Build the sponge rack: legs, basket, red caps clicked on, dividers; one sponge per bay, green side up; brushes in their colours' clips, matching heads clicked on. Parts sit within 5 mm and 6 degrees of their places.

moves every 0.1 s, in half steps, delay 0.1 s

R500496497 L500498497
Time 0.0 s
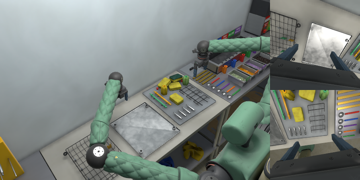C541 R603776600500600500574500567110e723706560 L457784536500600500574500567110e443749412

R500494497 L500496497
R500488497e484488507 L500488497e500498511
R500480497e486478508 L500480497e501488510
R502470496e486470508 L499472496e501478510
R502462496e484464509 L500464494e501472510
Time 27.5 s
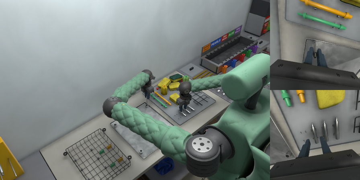C541 R571834564500600500581500559034e696764573 L504822588500600501562500422015e459730474

R500532497 L493518492
R501528498 L499514494
R501526498 L502512497
R501514496
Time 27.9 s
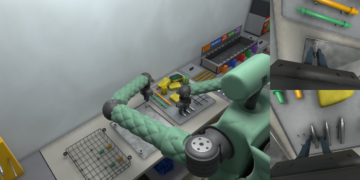C541 R571842564500600500581500559034e695768571 L503827587501600501562500422015e458734473

L500500497
R500496497
R498496499500500500466
hold
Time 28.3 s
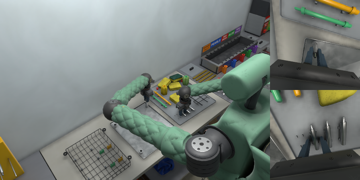C541 R571844564500600500581500559034e695769571 L503828587500600501562500422015e459734473

hold
hold
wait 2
R500468497503500502500 L500504497
R498442499509500507500 L500512497
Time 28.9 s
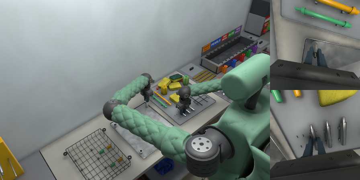C541 R570844564500600500581500559015e695769571 L503828587500600501562500422015e459734473

R495434506530500521500 L501516496
R491440511547500534500 L500512497500500500525
R487442513555498543500e548486484 L500506497
R484442518560498547500e545492482
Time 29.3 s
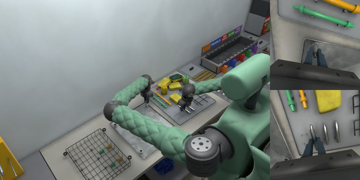C541 R570832565486597519581500559015e702765570 L503831587501600500562500422015e459737473

R479444524561498545500
R475444529563498546500
R473446532561498545500
R474448533560498544500
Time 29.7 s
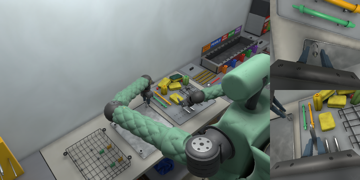C541 R566821570460575553580501560015e711765565 L503831587501600501562500422037e460737473

R475448532558498543500e508534476
R476448527558496543500e500536480 L500494497
R480452522552498538500e494536482 L500474497e507492511
R485462516539498531500 L502448497e504480511
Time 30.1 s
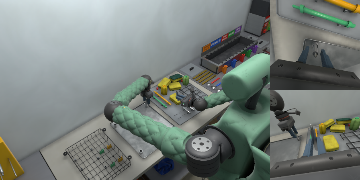C541 R560809578440524576579500562015e714771560 L503831587501600500562500422040e460737473

R493476509525498520500 L514426495e501468508
L532426492e506472512
L559424490e514472521
L580430489e522474527
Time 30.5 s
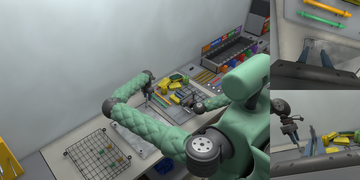C541 R558804581437500578578500563015e714775558 L506819587501600501562500422040e458729473

L589434486e525476530
L594432487e530474533
R498496496 L594436484
L594434484
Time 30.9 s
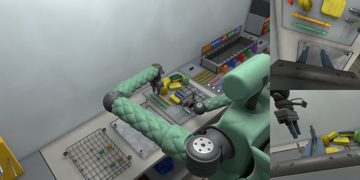C541 R558804581437500578578500563015e714776558 L525805584500600501562500422040e461722477

L591438485
L592436486500500500500e544474542
Re494504501 L589442486
L591452485
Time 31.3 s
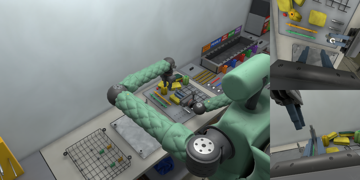C541 R558804581437500578578500563015e714776558 L543793582500600501562500422040e467715484

L564492489
L529550492
L508570496
L500564497500500500460
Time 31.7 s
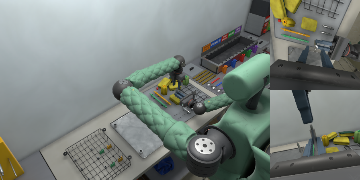C541 R558804580437500578578500563015e713776558 L559791580500600500562500422040e473714488

L500538497
L500510497
hold
L501498496
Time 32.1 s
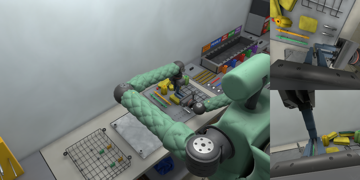C541 R558804581437500578578500563015e713776558 L559800580500600500562500422015e474720489

hold
hold
R500496497500500500523
R500496497
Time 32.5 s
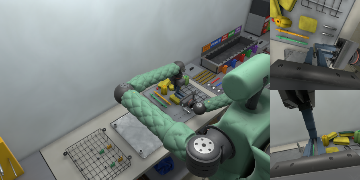C541 R558804581437500578578500563015e713776558 L559800580500600500562500422015e474720489

hold
hold
R501498496500500500496
R505506496487502490500
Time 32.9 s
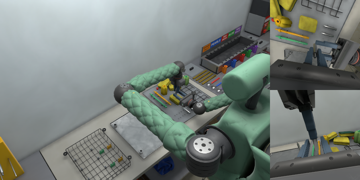C541 R558804581437500578578500563038e713776558 L559800580500600500562500422015e474720489

R514518495472502478500
R522526492459502468500e508456522
R527532488450502461500e503446528
R529534485445502457500e499446530 L487496507
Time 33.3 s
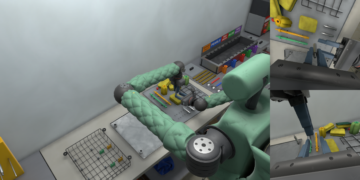C541 R562809580441529575579500562034e715771560 L559800580500600500562500422015e474720489

R531534483442502457500e495450529 L466498521
R532534482442502457500e488456529 L442502513
R533530480445502457500e482464526 L423504488
R534528479443502456500e475472526 L411508468
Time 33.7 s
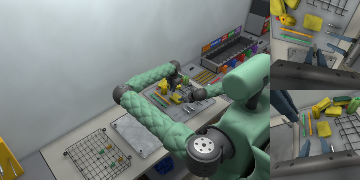C541 R568817577458572555580501560034e715760566 L550801583500600500562500422015e472720487

R535528474440502456500e469482524 L404508458
R537528476440502456500e462490523 L403510455
R538526477440502456500 L401510458
R530530481454502464500 L402512459e454504449
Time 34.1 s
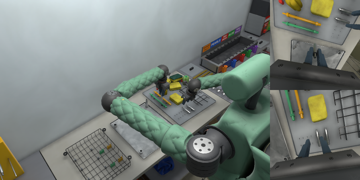C541 R576823572486597518581501559034e710755570 L529804575500600501562500422015e458720475

R519542489472502478500 L401512458
R508540493 L402508457
R502520497497500498500 L403510455
L402510457e463506446
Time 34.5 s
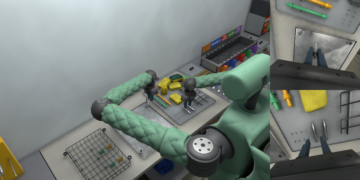C541 R580831570500600500581500558034e705758572 L508807566500600500562500422015e447721461

L399510457e466506446
L399510457e467506444
L404512458e472512448
L402512459e475512450
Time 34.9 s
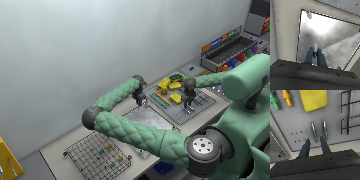C541 R580832570500600499581500559034e705758572 L487810557500600501562500422015e437721447

L401510458e477506452
L404510458
L399510457
L399510457
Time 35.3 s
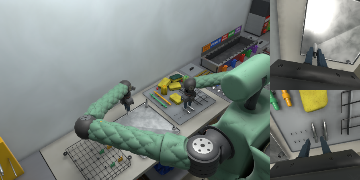C541 R580832570500600499581500559034e705758572 L466813549500600500562500422015e431721433

L404510458e487508462
L420518466e493510477
L452532477e499518494
L483532489e505526509
